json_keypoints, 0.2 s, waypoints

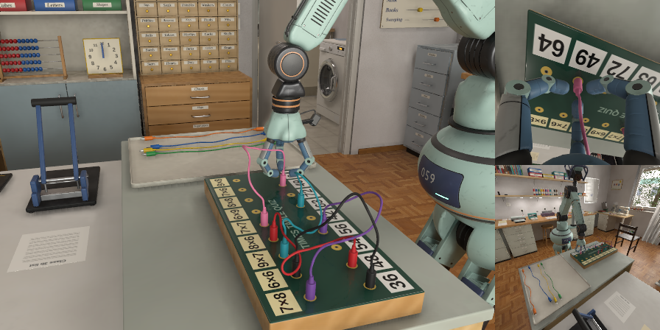R 460 -48 67, 1 0 -100, 17 98 0, 28, tips 0 -22 132, 19 11 132, -19 11 132. Base. Camera 768 777 436, -24 -90 -37, -96 26 0
{"arm": {"points": [459.1, -47.7, 186.8, 455.8, -71.7, 66.8, 464.1, -24.8, 66.7], "thumb": [0.0, -21.5, 132.4], "index": [18.9, 11.2, 132.4], "middle": [-19.0, 10.9, 132.5]}, "base": [0.0, 0.0, 0.000]}

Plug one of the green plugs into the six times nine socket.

{"arm": {"points": [458.7, -47.6, 211.1, 455.4, -71.5, 91.1, 463.6, -24.8, 91.0], "thumb": [0.0, -21.4, 132.4], "index": [18.6, 11.1, 132.2], "middle": [-19.7, 11.6, 132.3]}}
